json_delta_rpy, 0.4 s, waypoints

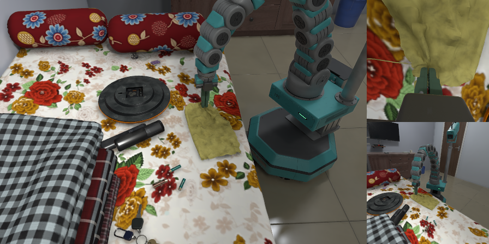R 541 -74 17, 0 0 -100, 94 -35 0, 2. Camera 1035 641 771, -35 -62 -70, -87 49 -1

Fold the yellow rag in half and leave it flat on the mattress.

{"arm": {"position": {"x": -0.5, "y": 0.2, "z": -6.1}, "grip": 0.00}}
